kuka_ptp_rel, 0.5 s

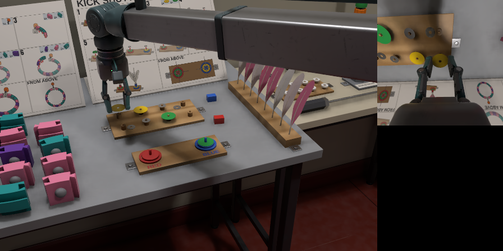R joints -29 83 279 237 0 -83 29, 893 476 50, 0 0 -100, 0 100 0, 34. Torso joints 691. Base. Camera -84 603 585, 81 -26 -53, -33 -94 -3

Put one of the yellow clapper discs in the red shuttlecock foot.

PTP_REL {A1 -2.42, A2 0.31, A3 -50.0, A4 -48.8, A5 0.00, A6 -0.32, A7 2.42}
GRIP(31.7)
